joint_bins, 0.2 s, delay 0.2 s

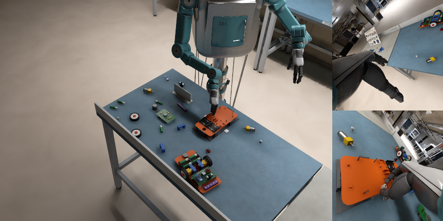R joints 13 11 -41 88 -17 -66 57, 444 -111 52, 5 0 -100, 98 -18 5, 12, tips 15 28 124, 15 65 125, 6 45 67. L joints 31 39 -17 120 34 -97 31, 467 279 327, 0 0 -100, -100 0 0, 96, tips 15 12 123, 21 -106 124, 4 -106 125. Torso joints 507. Base. Camera 1809 -462 1389, -72 4 -69, 6 100 0

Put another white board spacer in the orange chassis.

131 132 124 138 133 118 129 28 128 128 128 128 128 128 128 129 129 128 128 128 128 128 128 128 255 128 128 128 128 128 128 128 128 128 129 128 128 128
